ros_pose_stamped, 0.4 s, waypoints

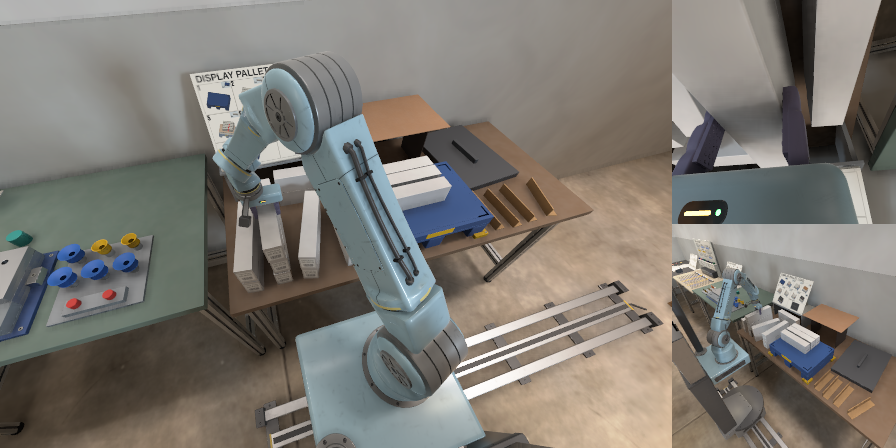R 515 243 205, 0 0 -100, 1 100 0, 50. Base. Camera 11 163 771, 57 -17 -80, -29 -96 0
pose: {position: {x: 0.5145, y: 0.2435, z: 0.2046}, orientation: {x: -0.007, y: -1.000, z: -0.001, w: 0.000}}
gripper: {position: 0.0498}
base: {forward: 0.0000, left: 0.0000, turn_left: 0.000}

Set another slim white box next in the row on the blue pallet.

pose: {position: {x: 0.5150, y: 0.2411, z: 0.2046}, orientation: {x: -0.008, y: -1.000, z: -0.001, w: 0.000}}
gripper: {position: 0.0405}
base: {forward: 0.0000, left: -0.0002, turn_left: 0.000}
